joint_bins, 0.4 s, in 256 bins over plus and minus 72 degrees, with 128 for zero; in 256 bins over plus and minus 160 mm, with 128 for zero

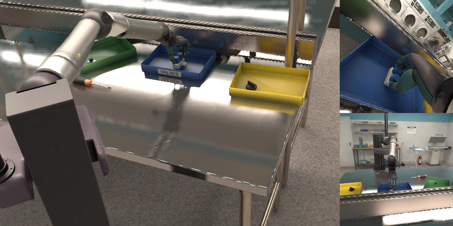R joints 36 85 -28 39 51 18 -24, 627 -553 968, 9 -10 -99, 67 -73 14, 49, tips 15 16 124, 21 79 126, 4 82 125, -13 74 122, -28 76 109. Torso joints 876. Camera -879 -63 1848, 77 -22 -60, -34 -94 -10

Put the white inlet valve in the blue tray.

128 128 128 128 128 128 128 199 128 109 129 129 144 128 128 143 128 128 143 128 128 141 127 128
